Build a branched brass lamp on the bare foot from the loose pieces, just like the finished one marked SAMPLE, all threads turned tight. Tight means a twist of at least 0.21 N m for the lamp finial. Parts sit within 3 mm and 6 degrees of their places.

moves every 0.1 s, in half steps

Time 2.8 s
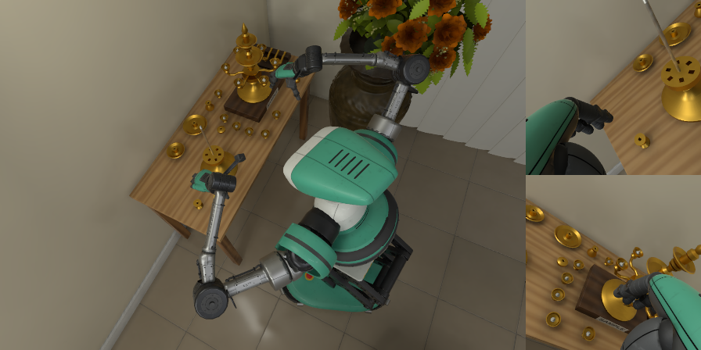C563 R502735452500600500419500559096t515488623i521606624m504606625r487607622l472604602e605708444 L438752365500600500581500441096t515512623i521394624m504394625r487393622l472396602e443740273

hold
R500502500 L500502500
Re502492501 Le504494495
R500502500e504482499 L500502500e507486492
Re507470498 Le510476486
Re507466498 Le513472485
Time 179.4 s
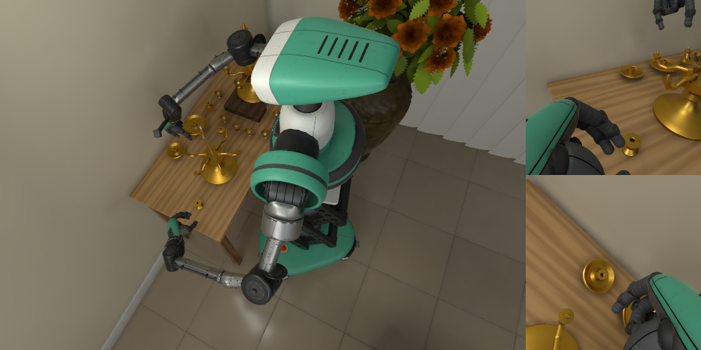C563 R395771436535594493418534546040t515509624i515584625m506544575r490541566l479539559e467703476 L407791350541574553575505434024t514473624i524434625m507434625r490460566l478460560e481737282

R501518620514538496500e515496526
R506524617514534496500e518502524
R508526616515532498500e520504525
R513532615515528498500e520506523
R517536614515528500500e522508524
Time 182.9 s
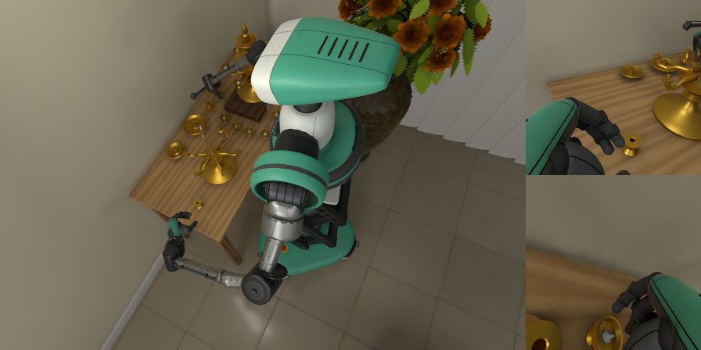C563 R416818531525596513454500589040t515509624i515585625m506544575r490541566l479539559e483721484 L407791350541574553575505434024t514473624i524434625m507434625r490460566l478460560e481737282

Rt500511500i500488500
R500500500t500512500i500488500
Rt500501500i500498500
Rt500505499i500495499m500500498r500500499l500501499
Rt500505499i500494499m500500497r500500497l501500497
R500494500t500507499m500500497
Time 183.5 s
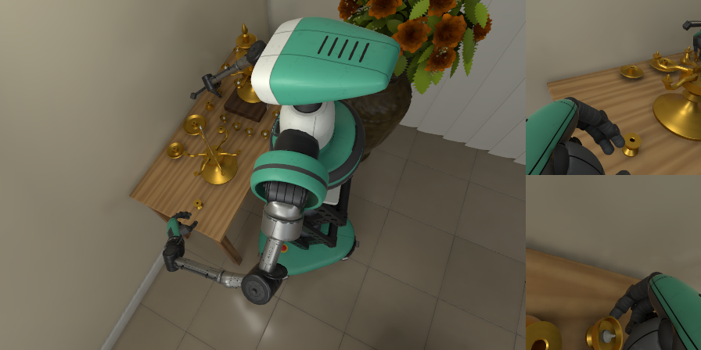C563 R416818531525596513454500589024t515519624i515573625m506544573r490541564l479539558e482722484 L407791350541574553575505434024t514473624i524434625m507434625r490460566l478460560e481737282

R500482500t500506500i501494500m500500497r500500497l501500497
R497466497501498498500i501494499m500500497r500500497l500500498
R495456490500498494500t500507499i501493499m500500497l500500498e501468523
R488448477501496490500i500492499m500500497r500500497l500500498
R482438465502494488500t500508499i500493499m500500497
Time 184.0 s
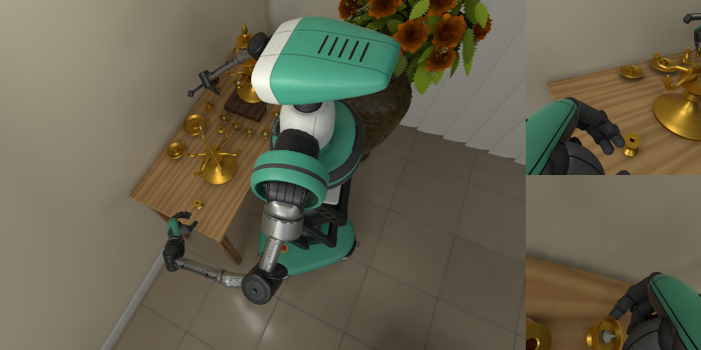C563 R415810529528595514453501588024t515519624i515572625m506544568r490540560l479539555e483716488 L407791350541574553575505434024t514473624i524434625m507434625r490460566l478460560e481736282

R477434447502490486500
R470434428502486486500m500500497r500501498l500501499
R465442412500482485500
R463446403500480487500e471474487
R464452399499480489500m500501499r499501499l500501499
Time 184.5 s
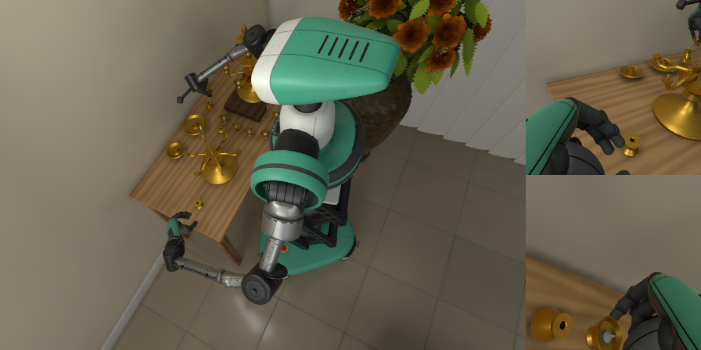C563 R408795510536591519442506582023t515519624i515572625m506544565r490541558l479540553e480709489 L407791350541574553575505434024t514473624i524434625m507434625r490460566l478460560e481736282

R467454398501480490500
R469456396499480491500
R471456397496480492500
R476458396495480494500e474482477
R478458395495482494500e472478475
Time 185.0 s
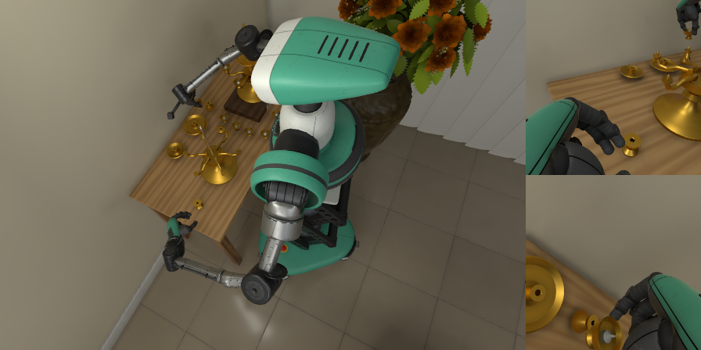C563 R400784485538589524429511570024t515519624i515572625m506545564r490542557l478541552e473705484 L407791350541574553575505434024t514473624i524434625m507434625r490460566l478460560e481736282

R482458396495482494500
R484458395495482494500
R487458393495480496500
R492460391495480496500
R498466391495480496500e475488465
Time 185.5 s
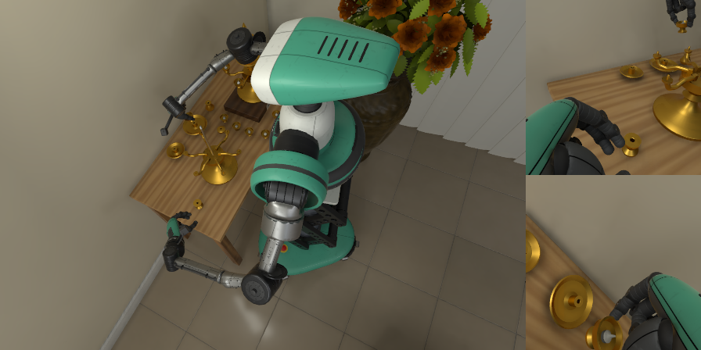C563 R396773458537589528419516557024t515520624i515572625m506545564r490542557l478541552e467701476 L407791350541574553575505434024t514473624i524434625m507434625r490460566l478460560e481737282

R503472388494478498500e477486466
R508480387494476500500
R514488387494476505500
R522498388493474508500
R532508390492472512500
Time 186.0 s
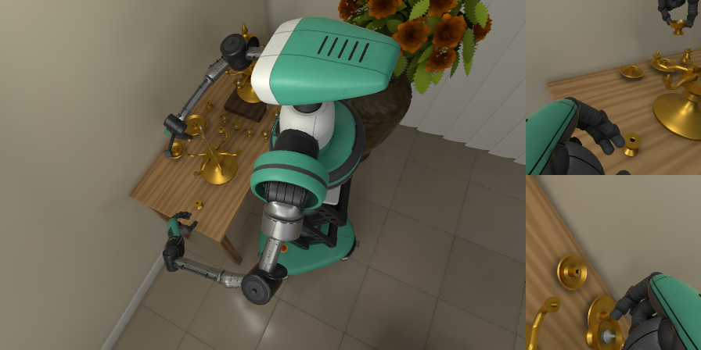C563 R399769430529591530409516538024t515520624i515572625m506545564r490542557l478541552e462700468 L407791350541574553575505434024t514473624i524434625m507434625r490460566l478460560e481737282

R537516401491472516500e496510486
R540520412492474519500
R538520430492478519500
R536520446492480519500
R525514466493486515500
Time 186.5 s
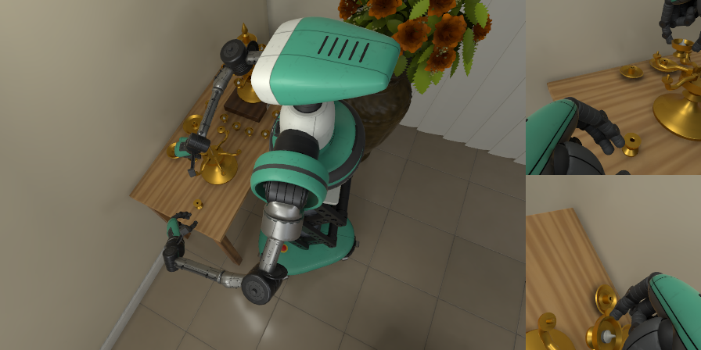C563 R407774409508595529401503517024t515519624i515572625m506545564r490542557l478541552e462704466 L407791350541574553575505434024t514473624i524434625m507434625r490460566l478460560e481737282

hold
R503502497499498502500
hold
hold
hold
hold
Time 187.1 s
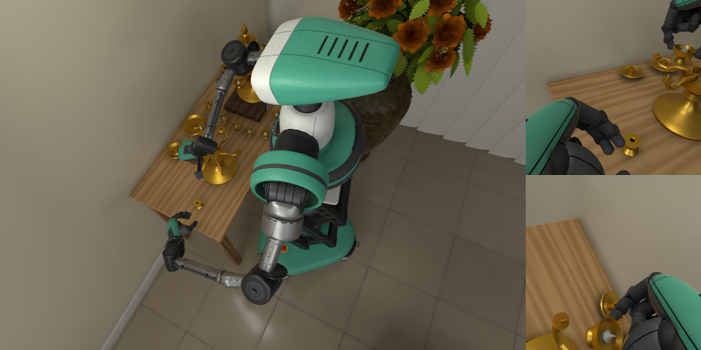C563 R409775407504596528401500513024t515519624i515572625m506545564r490542557l478541552e463705466 L407791350541574553575505434024t514473624i524434625m507434625r490460566l478460560e481737282

R494502479
R488504459501500498500
R488510452
R490512465501500498500e488504463 L501500498
R495516482
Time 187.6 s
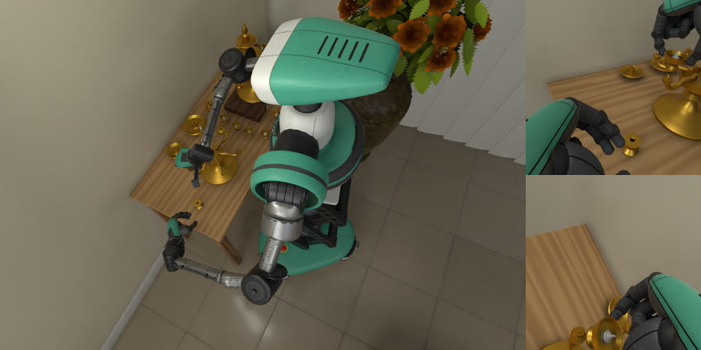C563 R406777399505596528401501514024t515519624i515572625m506545564r490542557l478541552e460707459 L407791350541574553575505434024t514473624i524434625m507434625r490460566l478460560e481737282

R498514493
R502516501
R502514501
R500516500
R498514499
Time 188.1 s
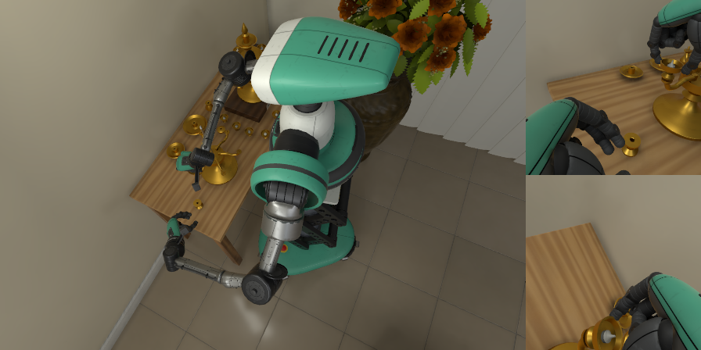C563 R406781399505596528401502514024t515519624i515572625m506545564r490542557l478541552e460708457 L407791350541574553575505434024t514473624i524434625m507434625r490460566l478460560e481737282

R500508500
hold
hold
hold
R500502500t500505499i501494499
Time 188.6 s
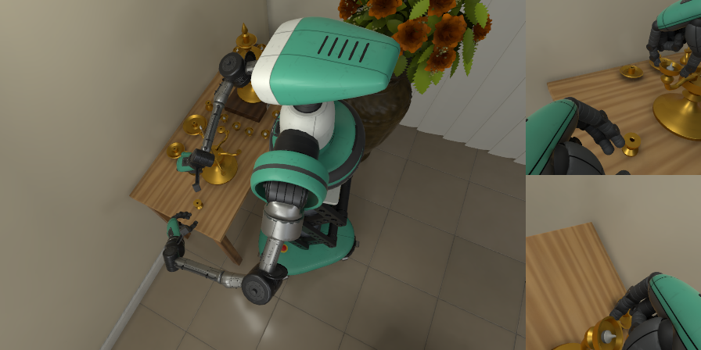C563 R406782399505596528401501514024t515520624i515572625m506545564r490542557l478541552e460709457 L407791350541574553575505434024t514473624i524434625m507434625r490460566l478460560e481737282

Rt500502500i500498500
Rt500499500i500501500
R502498501t500499500i500502500
Rt500498500i500502500
R500494500t500497500i500502500
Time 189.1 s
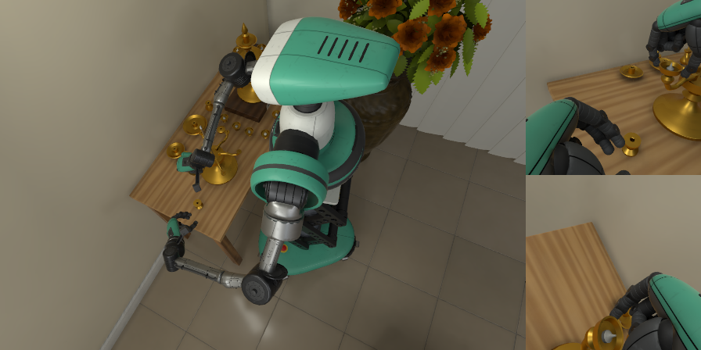C563 R406782399505596528401501514026t515518624i515575625m506545564r490542557l478541552e460709457 L407791350541574553575505434024t514473624i524434625m507434625r490460566l478460560e481737282

R499484497t500494500i500506500m500500502r500500501l500500501
R498474493t500491500i500510500m500499505r500500502
R499468491500502500500t500493500m500500506r500499506l501497503
R495466494499504497500m500500506l501498505
R493460508498512493500m500500505
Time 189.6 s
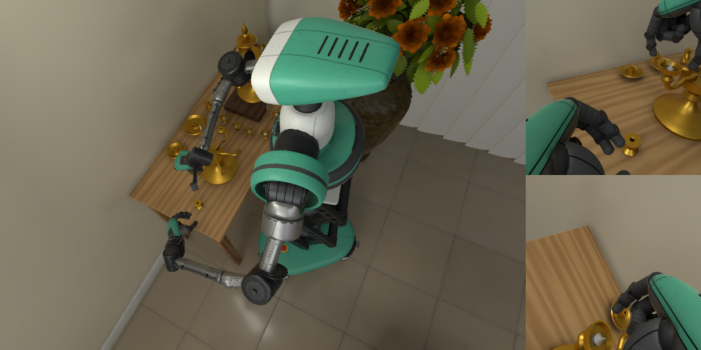C563 R406776397506596527401502515040t515509624i515584625m506544570r490541562l479539555e460707456 L407791350541574553575505434024t514473624i524434625m507434625r490460566l478460560e481737282

R487454527497520489500m500499504r500500502e495476509
R480458557496530486500r500500502l500500502e500476521
R477470583495538484500e505484531
R478486606493544483500r500500502l500500502e512494541
R480500617493546483500e517500545
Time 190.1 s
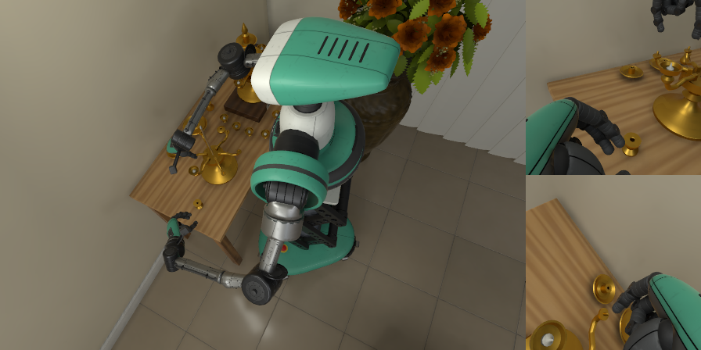C563 R402768412524595519410514540040t515509624i515585625m506543574r490541565l478539559e461703462 L407791350541574553575505434024t514473624i524434625m507434625r490460566l478460560e481737282

R487506624492548485500r500499501e521502548
R497508625493550487500e524504549
R513512621494550494500e534506561
R527516617494548500500e544508568
R542524614496544507500e556510576
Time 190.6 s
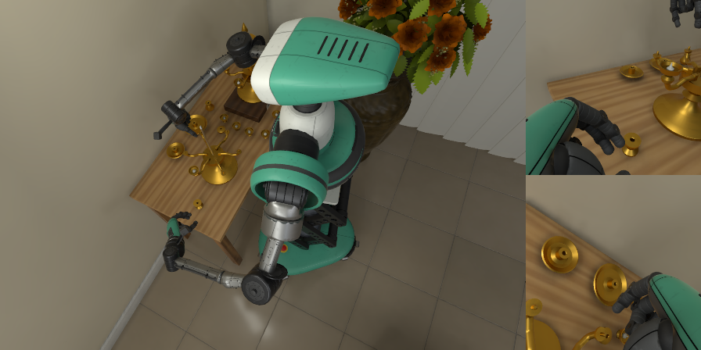C563 R403771442535594499436525572040t515509624i515585625m506543574r490540566l478539560e468704477 L407791350541574553575505434024t514473624i524434625m507434625r490460566l478460560e481737282

R550532608498542514500e564510576
R555544601500536519500
R554550596502532521500
R553558594504530522500
R550564589505528525500
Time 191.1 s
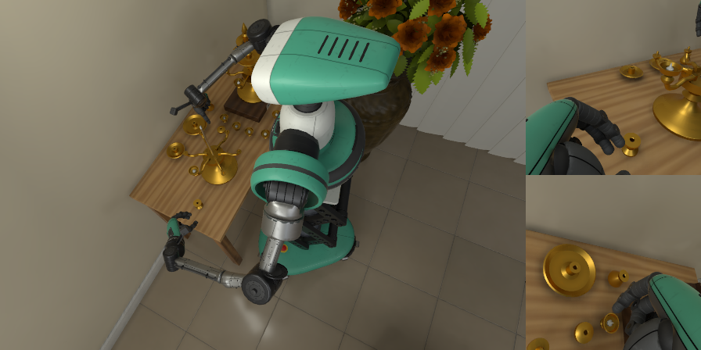C563 R414780465520598490456518588040t515509624i515585625m506543574r490540566l478539560e486708495 L407791350541574553575505434024t514473624i524434625m507434625r490460566l478460560e481736282

R549570586504524526500
R550570582504524526500e567508533
R546568575504522526500
R541564563504520526500
R533558548505516525500
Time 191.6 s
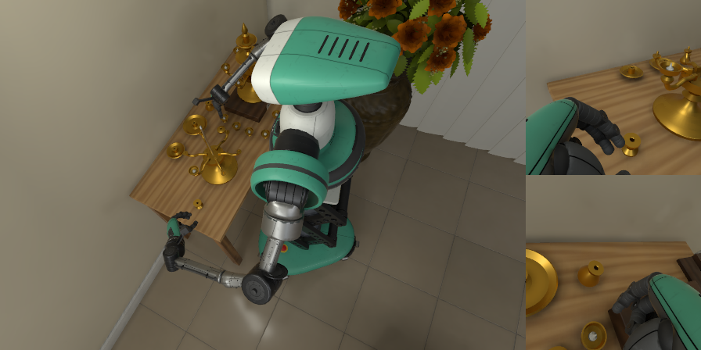C563 R426799487493600493474505596040t515509624i515585625m506543574r490540566l478539560e502711502 L407791350541574553575505434024t514473624i524434625m507434625r490460566l478460560e481736282

R525546533506512521500
R512526516505506512500
R505510506503502505500
hold
hold
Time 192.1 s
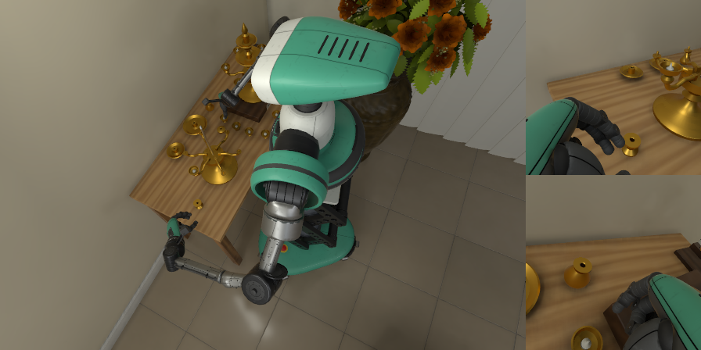C563 R429805492483599496479500598040t515509624i515585625m506543574r490540566l478539560e505713502 L407791350541574553575505434024t514473624i524434625m507434625r490460566l478460560e481736282

hold
hold
hold
R498500499
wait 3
R496516501
R492536500
R492548500
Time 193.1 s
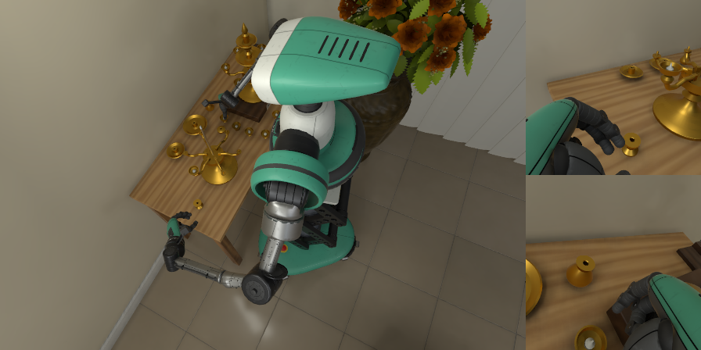C563 R428808492484599496479500598040t515509624i515585625m506543574r490540566l478539560e504715501 L407791350541574553575505434024t514473624i524434625m507434625r490460566l478460560e481736282

R492546498501500503500e480520483
R492538498
R494530498
R498516499
R500506500
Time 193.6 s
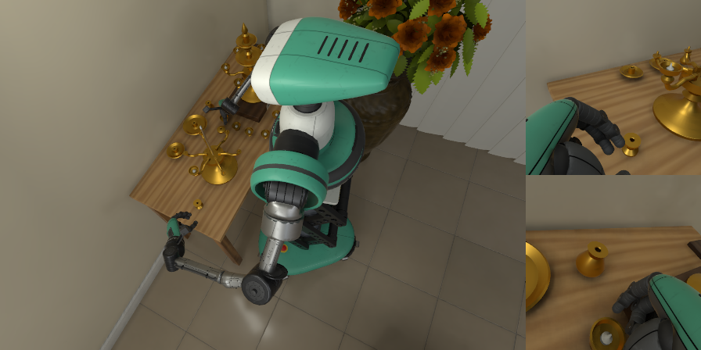C563 R426818491483598497479500598040t515509624i515585625m506543574r490540566l478539560e500719497 L407791350541574553575505434024t514473624i524434625m507434625r490460566l478460560e481737282

hold
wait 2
Rt500502500i500497500
Rt500508500i500492500
Rt500511500i500488500
Rt500511500i500493500
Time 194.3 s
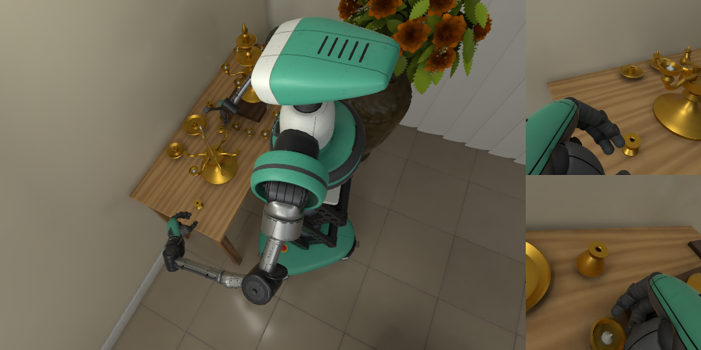C563 R426818491483598497479500598031t515515625i515578625m506543574r490540566l478539560e500719497 L407791350541574553575505434024t514473624i524434625m507434625r490460566l478460560e481737282

Rt500503500i500495500
Rt500502500i500497500
Ri501496499l501500499
Rt501505499i501492499m500500497r500500497l501500498
R500498500i501493499l501500497
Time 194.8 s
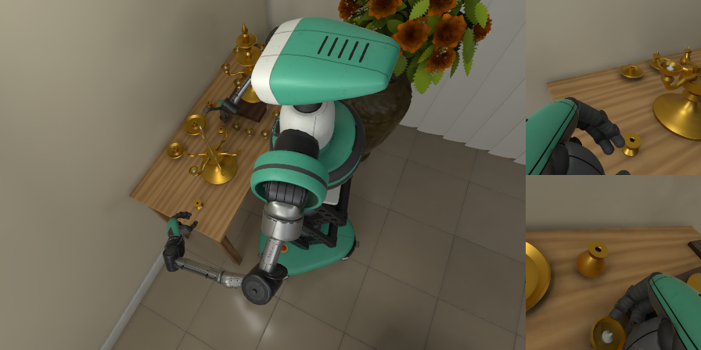C563 R426818491483598497479500598024t515519624i515572625m506543572r490540565l479539559e500719497 L407791350541574553575505434024t514473624i524434625m507434625r490460566l478460560e481737282

R500488500t501507499i501493499m500500497r500500497
R498474499t500508499i500493499m500500497r500500497l501500497
R492460500501494504500m500500497r500500497
R484452497501488509500m500500497l501501498
R475446492502478515500i501493499m500500497r500501497l500501498
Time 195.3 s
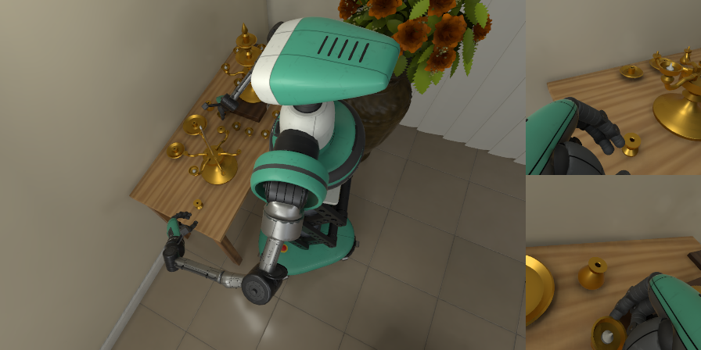C563 R424810491479598496474498596023t515519624i515572625m506543568r490540561l479539555e502716500 L407791350541574553575505434024t514473624i524434625m507434625r490460566l478460560e481737282

R463444484500468519500
R445446475498458520500
R433452467495450522500m500501498r500501498l500501499e501478509
R423454459494448519500e492478506
R417450456494448519500e485482502
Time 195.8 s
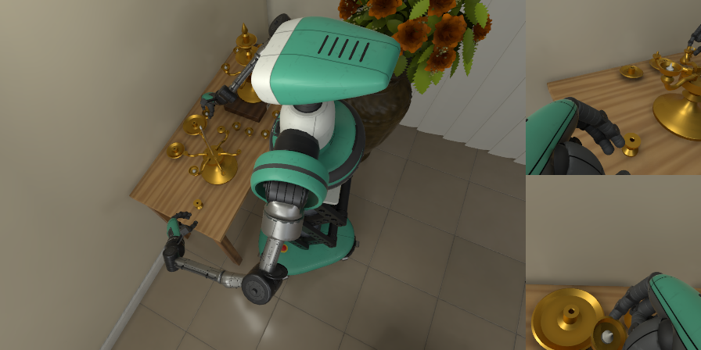C563 R408797483467593483440493579024t515519624i515572625m506544565r490541558l478541553e504711503 L407791350541574553575505434024t514473624i524434625m507434625r490460566l478460560e481736282

R414446453493448517500
R417442449493448515500
R423440443495448511500
R431442433495448509500
R448446417499448504500e440452484
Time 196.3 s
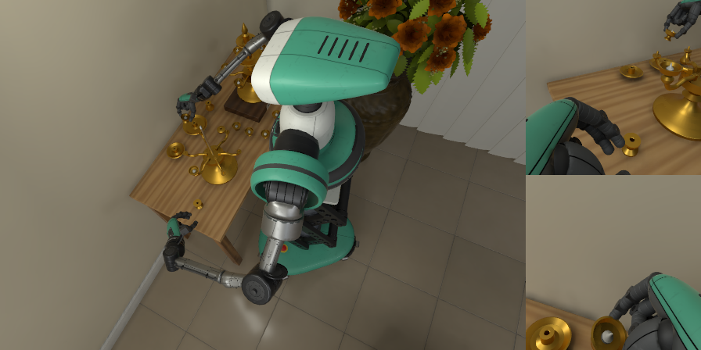C563 R389783467470588464412489546024t515519624i515572625m506544565r490541558l478541553e496706501 L407791350541574553575505434024t514473624i524434625m507434625r490460566l478460560e481737282

R466454401505448497500
R487460393516450490500
R506470393523456486500
R522474400528462484500
R528482415530470484500
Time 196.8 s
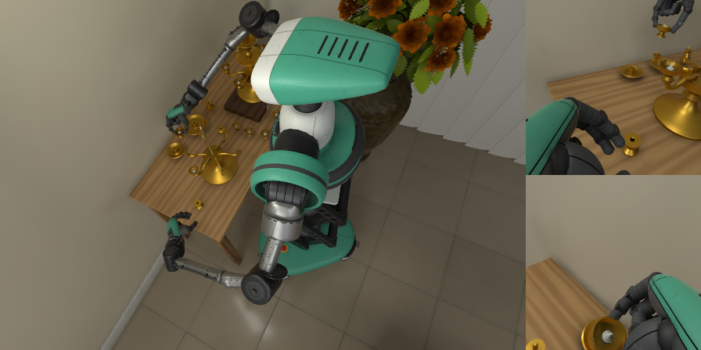C563 R389775442492595471400494508024t515519624i515572625m506544565r490541558l478541553e480689494 L407791350541574553575505434024t514473624i524434625m507434625r490460566l478460560e481736282

R525490434527476487500e462468467
R520500450520482489500
R511502472511490493500
hold
hold
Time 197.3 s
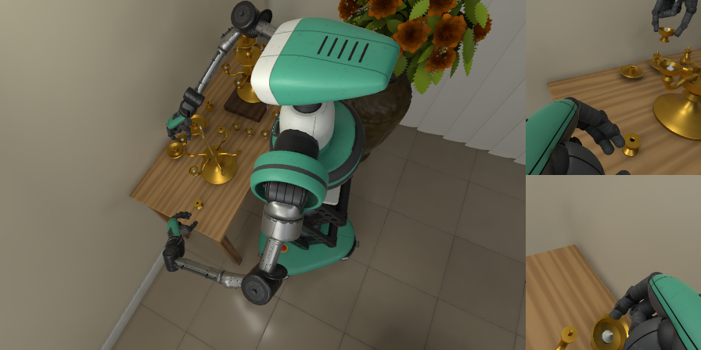C563 R393775433500598483400500497024t515519624i515572625m506544565r490541558l478541553e474684489 L407791350541574553575505434024t514473624i524434625m507434625r490460566l478460560e481737282

R501502475500500500500
R500504452
R499510448501498498500
R499512464
R500514481
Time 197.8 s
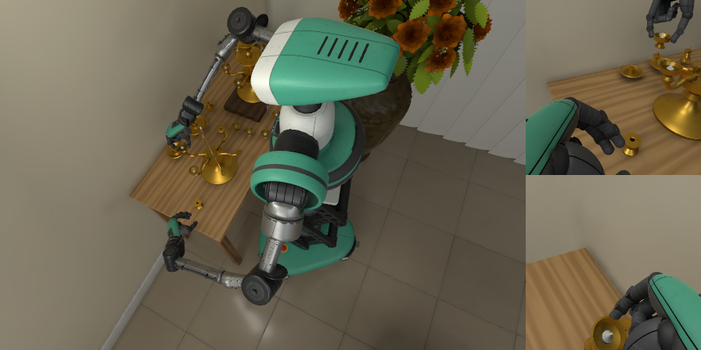C563 R393777424502599483400501496024t515519624i515572625m506544565r490541558l478541553e471687484 L407791350541574553575505434024t514473624i524434625m507434625r490460566l478460560e481737282

R500514494
R502516501
R502516501
R500514500
R500514500
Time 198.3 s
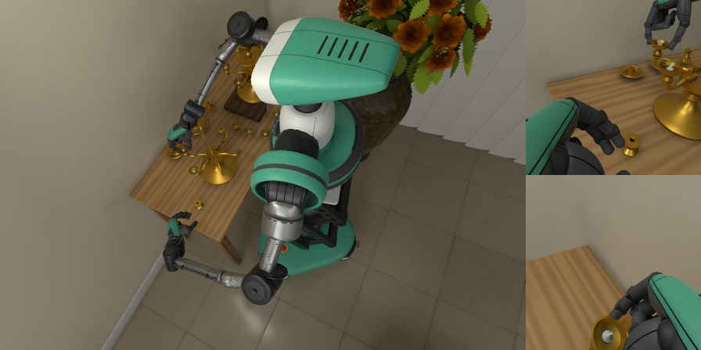C563 R393781424501599483400501496024t515519624i515572625m506544565r490541558l478541553e470690483 L407791350541574553575505434024t514473624i524434625m507434625r490460566l478460560e481737282

hold
hold
hold
R500500500t501505499i500495499r500501500
Rt500502500i500498500
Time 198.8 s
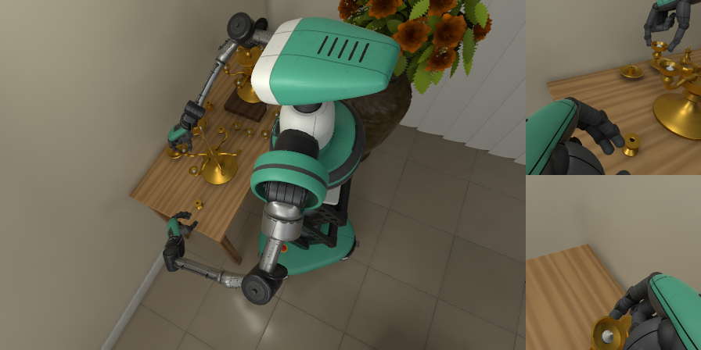C563 R393782424501599483400501496024t515519624i515572625m506544565r490542558l479541553e470691483 L407791350541574553575505434024t514473624i524434625m507434625r490460566l478460560e481737282

Rt500499500i500501500r500499500
R500498500t500499500r500499500
Rt500498500i500502500
R500494500t500497500i500502500e497490497
R501486503t500494500i500507500m500500502r500500501l500500501
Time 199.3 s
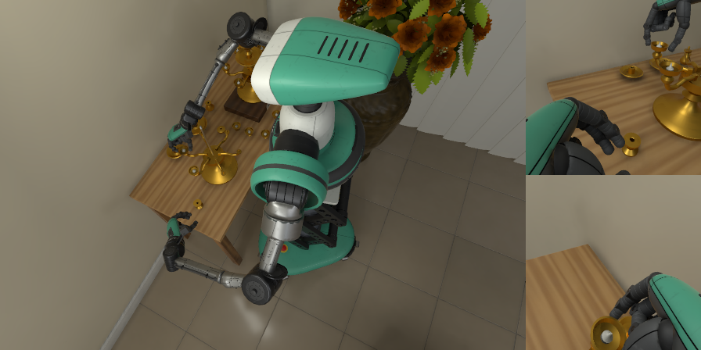C563 R393781424501599483400501496028t515516624i515575625m506544565r490541558l479541553e470690483 L407791350541574553575505434024t514473624i524434625m507434625r490460566l478460560e481737282

R501474504t500491500i500510500m500499505r500499503l500498503
R502472507t500494500m500500506r500499506l501498503
R502468507500502500500m500500506l501498503
R509464513497506501500m500500505r500500504l501499502
R516458522493512502500l500500502
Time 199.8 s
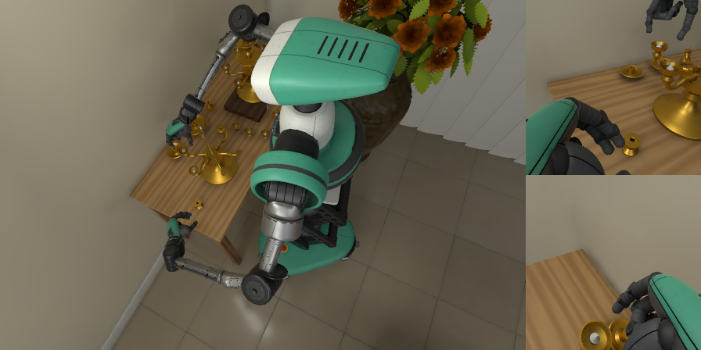C563 R394773426500598482400500499040t515509624i515584625m506544573r490540564l479538557e472686486 L407791350541574553575505434024t514473624i524434625m507434625r490460566l478460560e481737282

R531454537489520503500r500500502
R545456552489526503500l500500502e562486557
R561472567491534501500e573494560
R571488576493538502500e582504559
R580506581496540499500l500501501e586514554
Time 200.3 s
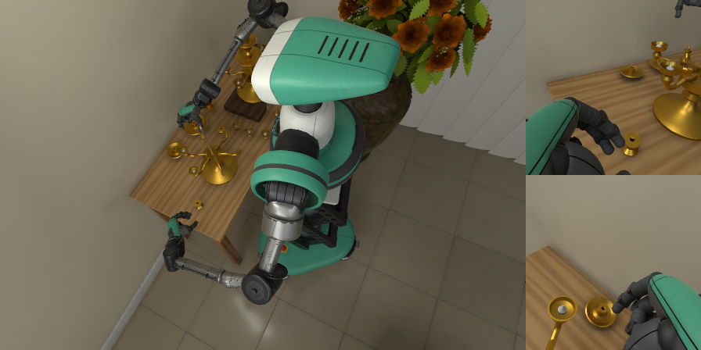C563 R407766441491596475403498526040t515509624i515584625m506544574r490540566l479538559e488684500 L407791350541574553575505434024t514473624i524434625m507434625r490460566l478460560e481737282

R580512581501542498500e583514544
R578520579503542497500e575518534
R576530578507542498500e569518528
R576540574511542497500e553518518
R574552567514544496500e531518509
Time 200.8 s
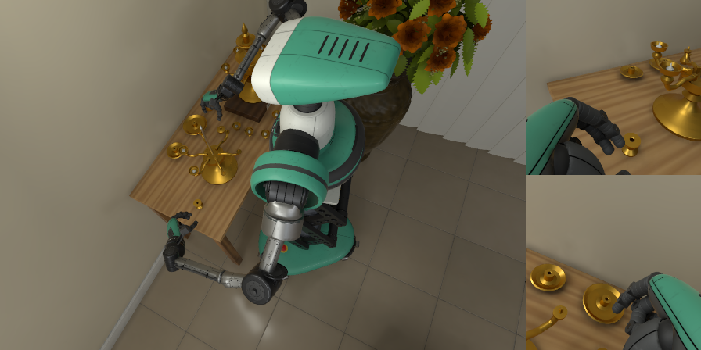C563 R426772461485598484419497558040t515509624i515584625m506544574r490540566l479539560e506689508 L407791350541574553575505434024t514473624i524434625m507434625r490460566l478460560e481736282

R569566553516546495500
R566578543517546493500
R560586537513546491500
R553590537506546494500e483554486
R543586538499540496500
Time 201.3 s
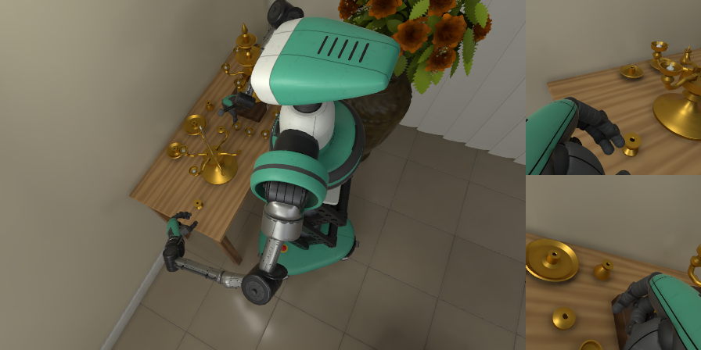C563 R441793472487599499448494585040t515509624i515584625m506544574r490540566l479539560e504698507 L407791350541574553575505434024t514473624i524434625m507434625r490460566l478460560e481736282

R530578539492534500500
R517562534489524503500
R510550528488516505500
R505528516492508504500
hold
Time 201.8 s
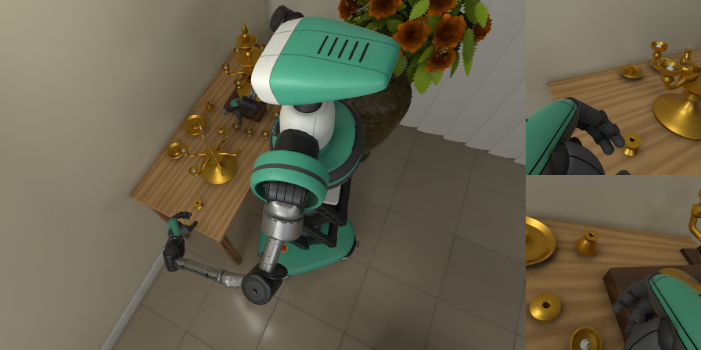C563 R444805479484599493462500593040t515509624i515584625m506544574r490540566l479539560e506704506 L407791350541574553575505434024t514473624i524434625m507434625r490460566l478460560e481737282

hold
hold
hold
R494518498
R491538495502502501500
R489550495
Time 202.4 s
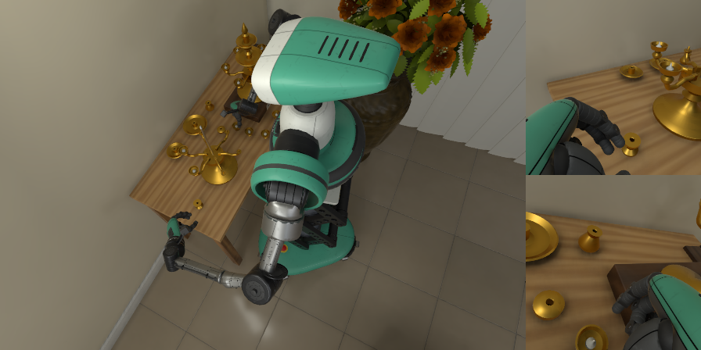C563 R444809479484599494462500593040t515509624i515584625m506544574r490540566l479539560e504706505 L407791350541574553575505434024t514473624i524434625m507434625r490460566l478460560e481737282

R491548495e484534483
R493540496
R497532497
R496516499
hold
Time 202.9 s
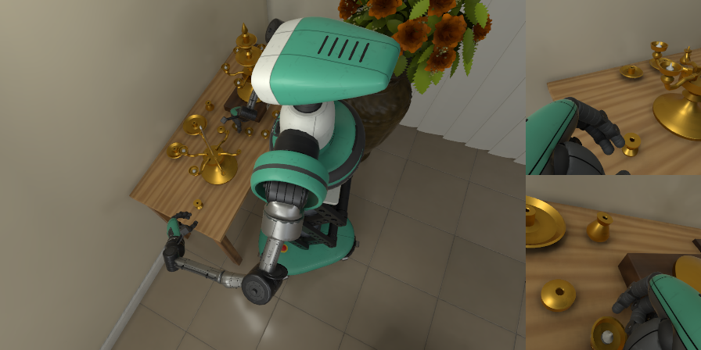C563 R442818478484599494463499593040t515509624i515584625m506544574r490540566l479539560e501713501 L407791350541574553575505434024t514473624i524434625m507434625r490460566l478460560e481737282

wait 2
Rt500505500i500495500
Rt500511500i500489500
Rt500511500i500488500
R500500500t500502500i500498500
Rt500506499i501494499m500500498r500501498l500500498
